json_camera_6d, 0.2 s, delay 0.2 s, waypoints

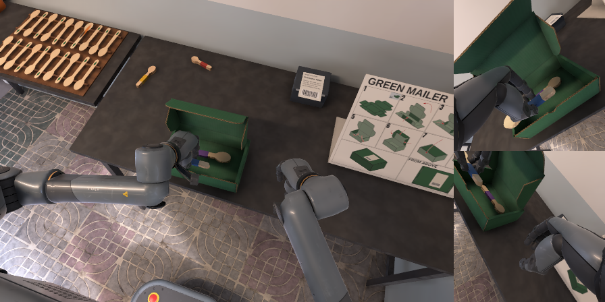R 158 92 797, 0 47 88, -16 -87 46, 30, tips 16 23 124, 26 70 125, 6 70 125, -15 70 121. L -101 20 844, 2 42 91, -33 86 -39, 9, tips 16 -27 124, 24 -53 125, 6 -53 124, -13 -51 121. Base. Camera 1659, 0 -47 -88
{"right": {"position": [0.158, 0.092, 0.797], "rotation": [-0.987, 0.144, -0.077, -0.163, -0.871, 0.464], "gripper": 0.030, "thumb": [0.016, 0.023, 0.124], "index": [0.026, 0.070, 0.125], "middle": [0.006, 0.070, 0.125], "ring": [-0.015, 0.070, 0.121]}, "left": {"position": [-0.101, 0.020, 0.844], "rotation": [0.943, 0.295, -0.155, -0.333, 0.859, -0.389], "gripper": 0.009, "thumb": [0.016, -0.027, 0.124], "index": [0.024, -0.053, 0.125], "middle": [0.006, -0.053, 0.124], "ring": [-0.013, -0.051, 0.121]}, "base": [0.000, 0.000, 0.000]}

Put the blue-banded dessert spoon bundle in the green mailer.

{"right": {"position": [0.159, 0.092, 0.796], "rotation": [-0.987, 0.144, -0.077, -0.163, -0.871, 0.464], "gripper": 0.032, "thumb": [0.017, 0.023, 0.124], "index": [0.025, 0.070, 0.125], "middle": [0.006, 0.071, 0.125], "ring": [-0.015, 0.070, 0.121]}, "left": {"position": [-0.062, 0.017, 0.903], "rotation": [0.946, 0.287, -0.153, -0.325, 0.861, -0.390], "gripper": 0.000, "thumb": [0.019, -0.052, 0.116], "index": [0.023, -0.040, 0.120], "middle": [0.006, -0.047, 0.122], "ring": [-0.013, -0.048, 0.119]}, "base": [0.000, 0.000, 0.000]}
